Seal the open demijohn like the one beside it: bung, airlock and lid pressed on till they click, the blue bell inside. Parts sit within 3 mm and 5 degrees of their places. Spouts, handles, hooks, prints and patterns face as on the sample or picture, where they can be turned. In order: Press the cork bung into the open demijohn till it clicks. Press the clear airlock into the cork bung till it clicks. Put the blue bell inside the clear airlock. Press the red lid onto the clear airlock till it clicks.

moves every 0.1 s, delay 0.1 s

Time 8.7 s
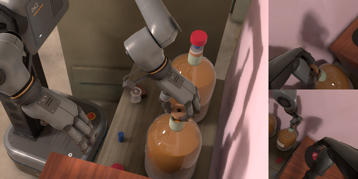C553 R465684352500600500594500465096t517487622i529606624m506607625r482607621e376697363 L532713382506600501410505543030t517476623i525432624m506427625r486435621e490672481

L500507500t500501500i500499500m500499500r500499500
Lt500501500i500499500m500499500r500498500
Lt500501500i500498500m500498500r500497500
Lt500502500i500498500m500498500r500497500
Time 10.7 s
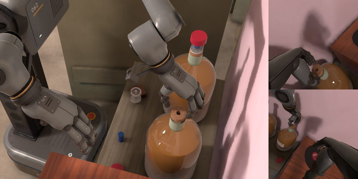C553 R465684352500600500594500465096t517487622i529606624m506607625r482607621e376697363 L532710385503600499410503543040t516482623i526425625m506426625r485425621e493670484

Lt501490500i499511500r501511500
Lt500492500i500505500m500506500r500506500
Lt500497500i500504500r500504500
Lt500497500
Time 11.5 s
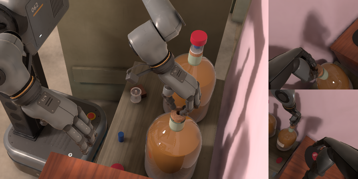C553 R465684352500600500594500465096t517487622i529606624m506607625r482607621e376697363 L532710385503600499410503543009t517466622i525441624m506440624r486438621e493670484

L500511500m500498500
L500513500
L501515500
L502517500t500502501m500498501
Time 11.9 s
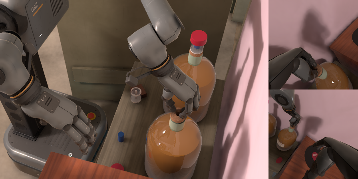C553 R465684352500600500594500465096t517487622i529606624m506607625r482607621e376697363 L532713385503600498410504543012t517467623i525439625m506439624r486438621e494671485

L502519500i500499500
L502518499t500503501
hold
Lt499505501
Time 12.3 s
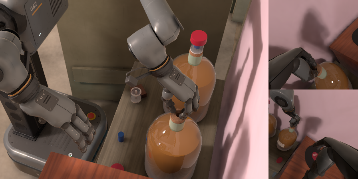C553 R464683353500600500594500465096t517487622i529606624m506607625r482607621e376697363 L532714385503600497410504543012t517466623i525437625m506437624r486438621e494672485

Lt499506501
L502517499t499506502m500500501
L502511499
L501504500t500501501i500502500m500501500
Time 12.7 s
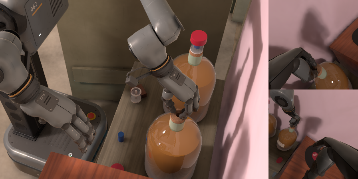C553 R465683353500600500594500465096t517487622i529606624m506607625r482607621e376697363 L532714385503600498410503543012t517466623i525438625m506438625r486438621e494672485

L498495504501499500500t500495499i500505499m500502499
L494487510t501493498i500505499m500502499
L488484523500498500500t500500499i500498500m500496500r500495500
L480490535500497500500t500516501i501485501m500486501r499486500e522490533
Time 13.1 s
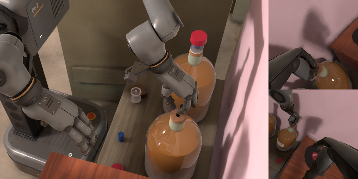C553 R465684352500600500594500465096t517487622i529606624m506607625r482607621e376697363 L529710390502600499409503541005t518462622i525441624m506439624r486437621e498668490

L477499542500496500500t499526502i502478501m500485501r498481500e523494538
L476507543500496501500t500522501i502481500m500484500r499486500
L476518541501496501500m500490500r499492500
L477526538501496501500t500505500
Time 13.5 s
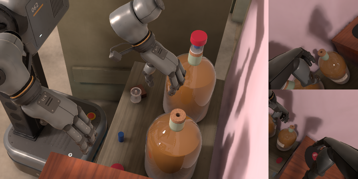C553 R465684352500600500594500465096t517487622i529606624m506607625r482607621e376697363 L519713408503600498407503536050t517486624i527419625m506420625r484419621e507666507

L479533534501496501500i500499500
L482538531501497501500
L484542528501497501500
L486542527501496501500
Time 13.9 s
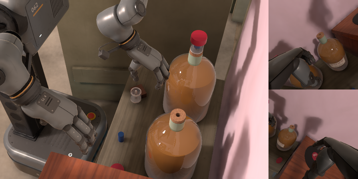C553 R465684352500600500594500465096t517487622i529606624m506607625r482607621e376697363 L510730422502600499405502531054t517488624i527418625m506418625r484418621e511670516

L487542529501496501500
L489541530501497500500
L491540532501496500500
L492539533500496501500
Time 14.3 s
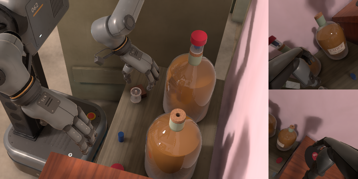C553 R465684352500600500594500465096t517487622i529606624m506607625r482607621e376697363 L505748436501600500403501525054t517488624i527418625m506418625r484418621e513677523

L494537532500496501500
L496536528501496501500
L498532520501497500500
L499527512500497500500
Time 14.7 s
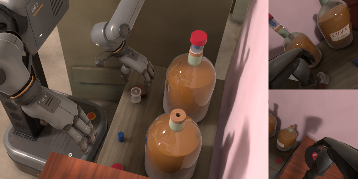C553 R465684352500600500594500465096t517487622i529606624m506607625r482607621e376697363 L503763448500600500402500520054t517488624i527418625m506418625r484418621e514683528

L499519506e501514502
L500512502
L500506501
hold
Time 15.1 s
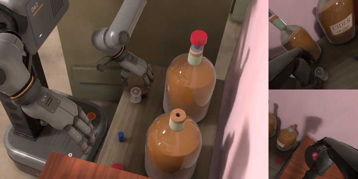C553 R465684352500600500594500465096t517487622i529606624m506607625r482607621e376697363 L503770450500600499402500518054t517488624i527418625m506418625r484418621e515687529

L500501500
hold
L500500500
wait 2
L499506500
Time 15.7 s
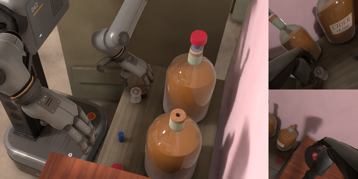C553 R465684352500600500594500465096t517487622i529606624m506607625r482607621e376697363 L503770450500600499402500518054t517488624i527418625m506418625r484418621e515687529

L499514500501500500500
L499519501
L499521501t500497500i500503500m500503500r500503500
L500517500t500491500i499508500m500509500r501508500
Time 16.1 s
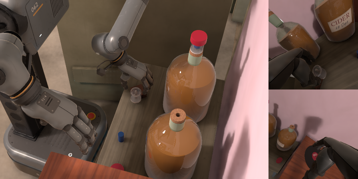C553 R465684352500600500594500465096t517487622i529606624m506607625r482607621e376697363 L502776450500600500402500518053t517488624i527418625m506418625r484418621e514691526

L500511500t500488500i499512500m500512500r501512500
L499505500t500489500i499512500m500512500r501513499
L500502500t500491500i500505500m500506500r501506499
Lt500495499m500502499r500505500
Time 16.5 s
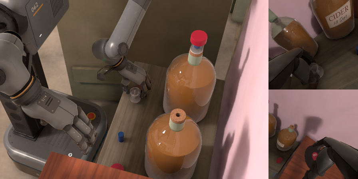C553 R465684352500600500594500465096t517487622i529606624m506607625r482607621e376697363 L502780450500600500402500519033t517479624i526429625m506430625r485431621e514693526

Lt502481495i499509498m500504498
Lt503469489i499517495m500509496
Lt504466487i498520494m500511496
Lt504466487i498523493m500515495r500501500
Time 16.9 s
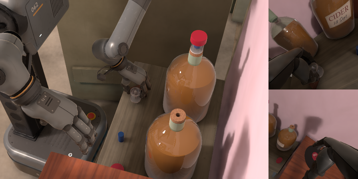C553 R465684352500600500594500465096t517487622i529606624m506607625r482607621e376697363 L502781450500600500402500519031t516476623i526428625m506428625r486434621e514693526

Lr500503500
L500499500
L500493500t505468488
L500486500t505469489i498522494
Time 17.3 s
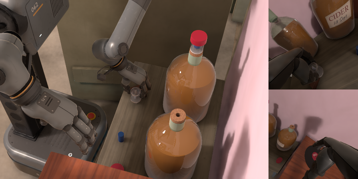C553 R465684352500600500594500465096t517487622i529606624m506607625r482607621e376697363 L502780450500600500402500518030t516475623i526429625m506428625r486437621e514692526

L499480500t505470490i498521494m500514496
L499475500t504471490i498520494
L501466498500501500500t504472490m500513496
L501459495500502500500t504473491i498519495
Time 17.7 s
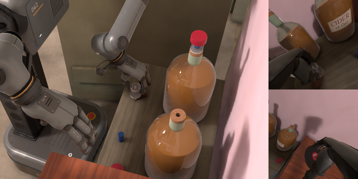C553 R465684352500600500594500465096t517487622i529606624m506607625r482607621e376697363 L502770450500600500402500519030t516476623i526429625m506429625r486437621e515686528

L502455491500504500500t504474492i499518495m500512496
L503453486500505500500
L505453482501505501500t504475492
L506455478501505501500i499517495
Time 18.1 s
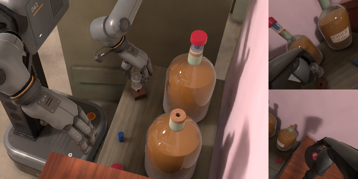C553 R465684352500600500594500465096t517487622i529606624m506607625r482607621e376697363 L504750445500600500403500525031t517476623i526429625m506429625r486437621e514675529

L507457474500506500500
L508458472500506500500
L509460470500506500500
L510462469499507500500t503473491i499518495
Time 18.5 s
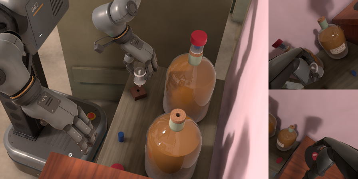C553 R465684352500600500594500465096t517487622i529606624m506607625r482607621e376697363 L507731433500600501406499533031t517476623i526429625m506429625r486437621e512668524

L511464467499507501500
L512464467500506501500
L514464468500506500500
L515465468499506500500
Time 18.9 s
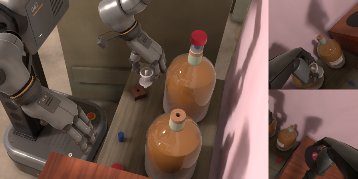C553 R465684352500600500594500465096t517487622i529606624m506607625r482607621e376697363 L512715418499600502409498542031t517476623i526429625m506429625r486437621e509664515

L517466468499505500500
L519467468499505500500
L522471466499507500500
L524476465500508500500
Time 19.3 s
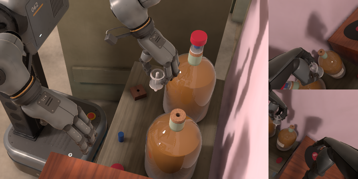C553 R465684352500600500594500465096t517487622i529606624m506607625r482607621e376697363 L520700403498600501413498550031t517476623i526429625m506429625r486437621e503662503

L524483464500510499500
L521490465499512499500
L516497473499511500500
L511502482499509500500
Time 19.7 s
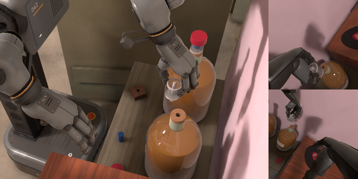C553 R465684352500600500594500465096t517487622i529606624m506607625r482607621e376697363 L530693388498600502423497563031t517476623i526429625m506429625r486437621e493664487

L506504491499507499500
L503504497499504499500
hold
L500501500500501500500
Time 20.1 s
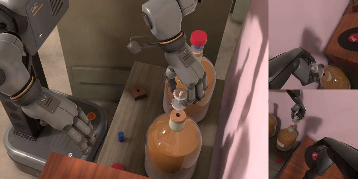C553 R465684352500600500594500465096t517487622i529606624m506607625r482607621e376697363 L532695384499600502429498570031t517476623i526429625m506429625r486437621e491666484

hold
hold
L500500500
hold
